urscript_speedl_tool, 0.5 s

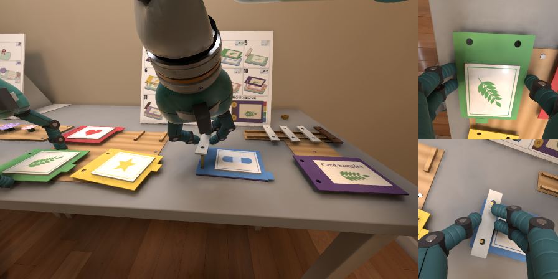R -10 129 236, 6 81 59, 96 -21 19, 13, tips 0 -17 146, 12 12 146, -12 15 147. L -341 169 212, 0 100 -1, 7 1 100, 86, tips 0 56 145, 12 -48 147, -12 -47 147. Base. Head -3 30. Camera 189, 0 50 87, 100 0 0

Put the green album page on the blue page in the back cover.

speedl(in_tool([-0.026, -0.011, 0.038, 0.00, 0.00, -0.01]), a=5) # right
rq_move(255) # right
set_thumb([0.000, 0.000, 0.000]) # right
set_index([0.000, 0.000, 0.000]) # right
set_middle([0.000, 0.000, 0.000]) # right
speedl(in_tool([0.000, 0.000, 0.000, 0.00, 0.00, 0.00]), a=5) # left
rq_move(111) # left
set_thumb([0.000, 0.000, 0.000]) # left
set_index([0.000, 0.000, 0.000]) # left
set_middle([0.000, 0.000, 0.000]) # left
set_base([0.000, 0.000, 0.000])
set_head([0.00, 0.00])
